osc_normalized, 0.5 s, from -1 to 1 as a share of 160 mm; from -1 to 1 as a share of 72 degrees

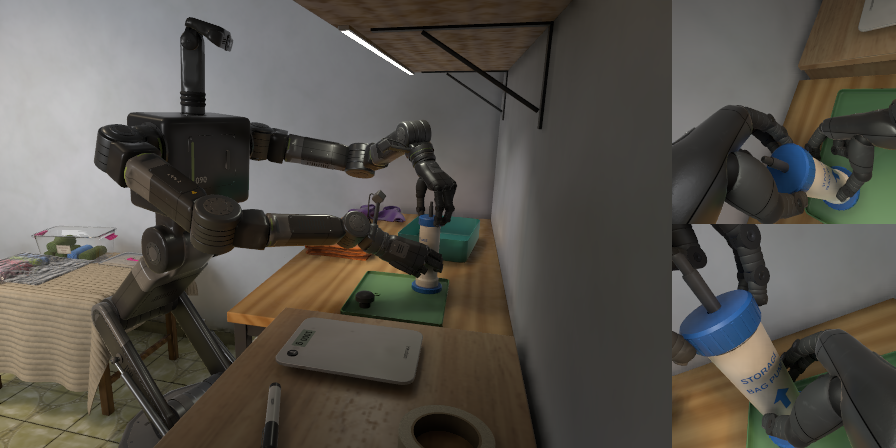R 624 200 76, 9 82 -56, 99 -11 0, 41, tips 15 17 124, 24 73 125, 6 72 125, -10 43 56, -22 42 51. L 623 209 187, 0 -1 -100, -89 45 0, 49, tips 15 -14 125, 24 -78 126, 6 -78 125, -10 -40 58, -21 -40 53. Base. Camera 1055 -818 437, -55 80 -24, 82 57 1

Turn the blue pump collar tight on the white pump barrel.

[0.004, -0.004, -0.002, 0.000, 0.000, 0.000, 0.45, 0.000, 0.000, 0.000, 0.000, 0.000, 0.000, 0.000, 0.000, 0.000, 0.000, 0.000, 0.000, 0.000, 0.000, 0.000, 0.002, -0.004, 0.002, -0.003, 0.001, -0.549, -0.08, 0.005, 0.092, 0.013, 0.004, -0.054, 0.005, -0.001, -0.054, 0.007, 0.000, 0.008, 0.010, -0.003, -0.001, 0.007, 0.000, 0.000, 0.000]
